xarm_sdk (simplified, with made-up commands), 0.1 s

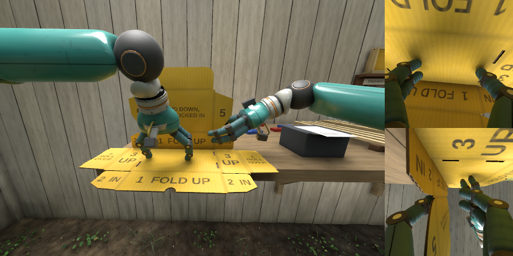R 558 -40 70, 7 89 -46, -99 3 -10, 41, tips 0 -33 147, 12 25 147, -12 25 147. L 512 89 22, 45 -4 -89, -2 100 -5, 91, tips 0 55 146, 12 -53 147, -12 -53 147. Base. Head 3 14. Camera 191 5 173, 97 5 -24, 5 -100 0
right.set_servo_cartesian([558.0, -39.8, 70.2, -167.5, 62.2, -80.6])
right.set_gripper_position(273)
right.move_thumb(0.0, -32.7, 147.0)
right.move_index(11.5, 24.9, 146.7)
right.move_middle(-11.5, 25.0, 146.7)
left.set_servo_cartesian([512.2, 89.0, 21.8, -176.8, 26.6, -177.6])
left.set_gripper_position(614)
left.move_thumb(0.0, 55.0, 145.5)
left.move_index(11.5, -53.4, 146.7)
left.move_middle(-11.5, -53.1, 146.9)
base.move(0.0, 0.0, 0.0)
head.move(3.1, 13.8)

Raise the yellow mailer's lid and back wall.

right.set_servo_cartesian([537.1, -44.4, 48.4, -165.2, 56.5, -76.6])
right.set_gripper_position(151)
right.move_thumb(0.0, -23.7, 145.0)
right.move_index(11.5, 25.1, 146.7)
right.move_middle(-11.5, 25.1, 146.7)
left.set_servo_cartesian([513.0, 90.5, 6.4, -176.2, 25.9, -177.5])
left.set_gripper_position(593)
left.move_thumb(0.0, 52.1, 146.5)
left.move_index(11.5, -51.6, 147.8)
left.move_middle(-11.5, -52.8, 146.8)
base.move(0.0, -0.2, 0.0)
